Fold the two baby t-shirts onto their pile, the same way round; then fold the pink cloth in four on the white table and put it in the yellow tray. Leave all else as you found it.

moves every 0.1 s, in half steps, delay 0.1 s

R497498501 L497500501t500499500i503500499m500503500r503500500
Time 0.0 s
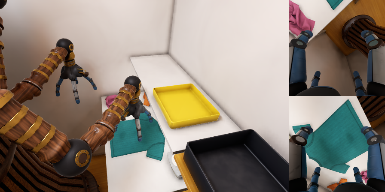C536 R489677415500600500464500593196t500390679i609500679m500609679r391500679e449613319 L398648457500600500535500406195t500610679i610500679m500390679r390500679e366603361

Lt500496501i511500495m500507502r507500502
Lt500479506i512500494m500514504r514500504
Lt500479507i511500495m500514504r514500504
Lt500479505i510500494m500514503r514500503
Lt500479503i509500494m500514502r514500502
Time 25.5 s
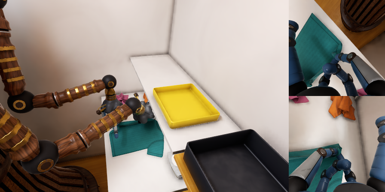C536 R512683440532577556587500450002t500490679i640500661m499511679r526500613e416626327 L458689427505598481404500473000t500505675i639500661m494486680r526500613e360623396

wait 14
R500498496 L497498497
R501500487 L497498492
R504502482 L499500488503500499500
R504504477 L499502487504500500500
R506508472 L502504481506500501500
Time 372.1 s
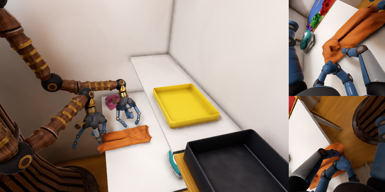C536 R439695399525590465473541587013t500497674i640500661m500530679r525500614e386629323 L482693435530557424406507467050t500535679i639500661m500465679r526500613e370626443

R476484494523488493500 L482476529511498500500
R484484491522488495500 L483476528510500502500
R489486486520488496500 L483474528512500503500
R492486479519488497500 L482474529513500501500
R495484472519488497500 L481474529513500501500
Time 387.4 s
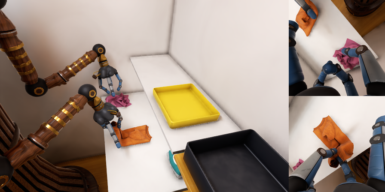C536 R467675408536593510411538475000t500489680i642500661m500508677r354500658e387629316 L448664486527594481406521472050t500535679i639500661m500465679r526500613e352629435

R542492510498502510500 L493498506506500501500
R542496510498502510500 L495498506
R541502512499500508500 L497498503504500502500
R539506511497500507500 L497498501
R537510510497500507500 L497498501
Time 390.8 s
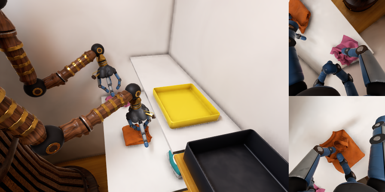C536 R499688419515599504405515474013t500479679i642500661m500512679r354500658e415624342 L447664488526596487406522472050t500535679i639500661m500465679r526500613e351629434

Rt500492499
Rt500492499
Rt500492499
Rt500491498
Rt500490499
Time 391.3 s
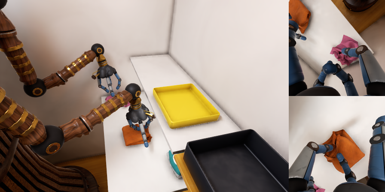C536 R499688419515599504405515474026t500466678i642500661m500512679r354500658e415624342 L447664488526596487406522472050t500535679i639500661m500465679r526500613e351629434

Rt500488500
Rt500485502
Rt500484501
Rt500486501
R501498498
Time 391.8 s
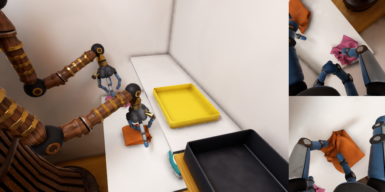C536 R499688419515599504405515474049t500444679i642500661m500512679r354500658e415624342 L447664488526596487406522472050t500535679i639500661m500465679r526500613e351629434

R503498499501500498500
R504500500502500496500
R509500500502500495500
R513500499501500492500
R515502500502500490500
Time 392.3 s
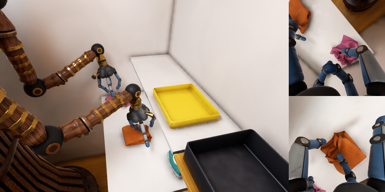C536 R502688419519598505405519474052t500440679i642500661m500512679r354500658e415624342 L447664488526596487406522472050t500535679i639500661m500465679r526500613e351629434

R517502501505500489500
R519502502505500489500
R519502502503500488500
R518504504503500488500
R516504503503500488500
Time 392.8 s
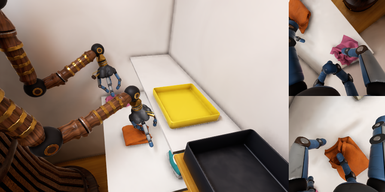C536 R507689420528596508408529475052t500440679i642500661m500512679r354500658e414624341 L447664488526596487406522472050t500535679i639500661m500465679r526500613e351629434

R514502502502500490500
R513502501503500493500
R508502501502500495500
R504500500
hold
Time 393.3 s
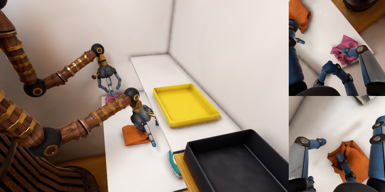C536 R511690421534594509410535475052t500440679i642500661m500512679r354500658e414624341 L447664488526596487406522472050t500535679i639500661m500465679r526500613e351629434

R499498497501500498500
hold
hold
R503494499
R506488501501500498500
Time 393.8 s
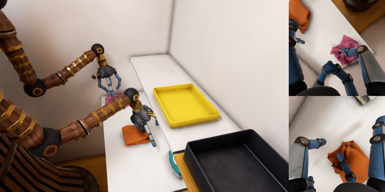C536 R511690421534593509410536476052t500440679i642500661m500512679r354500658e413625340 L447664488526596487406522472050t500535679i639500661m500465679r526500613e351629434

R508482501502500496500
R508476501502500495500
R501468503
R489464504
R477466503
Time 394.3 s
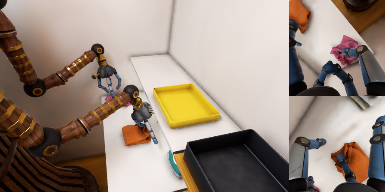C536 R512683423537592510411539476052t500440679i642500661m500512679r354500658e413625340 L447664488526596487406522472050t500535679i639500661m500465679r526500613e351629434

R469472501502500501500
R462482501
R460490502504498502500
R459498503504498500500
R459506503504498500500
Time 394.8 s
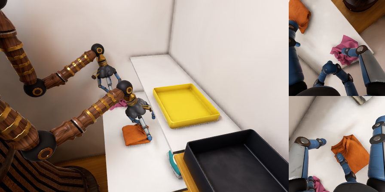C536 R503678424537592513411539476052t500440679i642500661m500512679r354500658e409626338 L447664488526596487406522472050t500535679i639500661m500465679r526500613e351629434

R460512502504500500500
R462516501504500500500
R469518501
R476518500502500501500
R483514499504500502500
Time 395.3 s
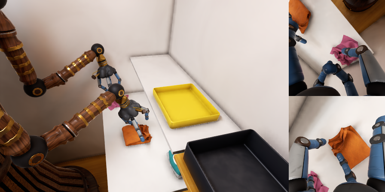C536 R493683425537592516411540477052t500440679i642500661m500512679r354500658e403628332 L447664488526596487406522472050t500535679i639500661m500465679r526500613e351629434

R487510499
hold
R496500498
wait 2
R501504498
R503510499499500502500
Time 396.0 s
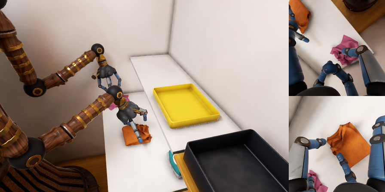C536 R492684425536592517411540478052t500440679i642500661m500512679r354500658e402628331 L447664488526596487406522472050t500535679i639500661m500465679r526500613e351629435

R505516498497500503500
R511520500
R520520505497500501500
R530514507497500501500
R534508507497500501500
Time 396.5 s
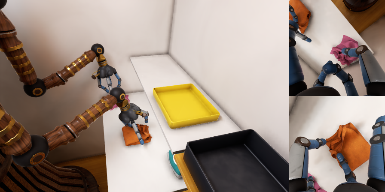C536 R494689426535593515410537477052t500440679i642500661m500512679r354500658e404627334 L447664488526596487406522472050t500535679i639500661m500465679r526500613e351629435

R536502507
R537502506
R539500506501500498500
R537502506500500496500
R537500506501500494500
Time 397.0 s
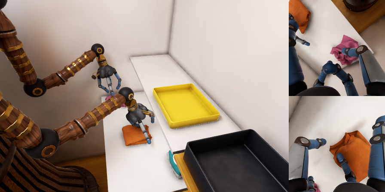C536 R506691429535593513410537476052t500440679i642500661m500512679r354500658e413625341 L447664488526596487406522472050t500535679i639500661m500465679r526500613e351629434

R535494505503500493500
R531484503503500493500
R521474498502500495500
R509466495502500496500
R493464490500500500500
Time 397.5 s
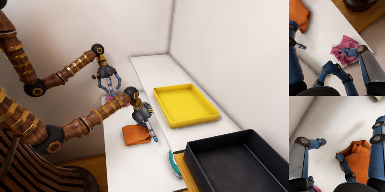C536 R514688430540591515412542477052t500440679i642500661m500512679r354500658e415624342 L447664488526596487406522472050t500535679i639500661m500465679r526500613e351629434

R480468486498500504500
R472474485497500507500
R468478483496500509500
R468484483496500509500
R467490481497500512500
